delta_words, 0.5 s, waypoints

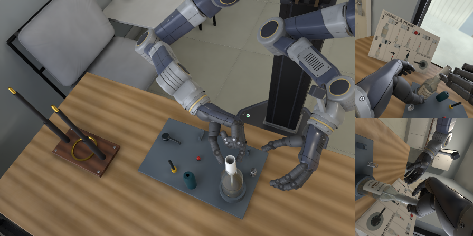R 6 635 286, 1 47 -88, 100 -2 0, 14, tips 15 26 125, 16 68 125, 7 43 74, -10 40 66, -21 39 59. L 104 681 278, -86 50 -6, -7 0 100, 76, tips 15 -1 124, 21 -92 126, 4 -93 125, -12 -93 122, -28 -94 108. Base. Camera 842, -16 83 54, 98 19 0

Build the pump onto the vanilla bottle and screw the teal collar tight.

R left 25 down 8 away 40 tipaway 8 cw 12 tipright 24 close 14t501512497i501489497m500500499r500501499l500500499 L right 0 close 1t500500500i500500499m500500500r500500500l500500500
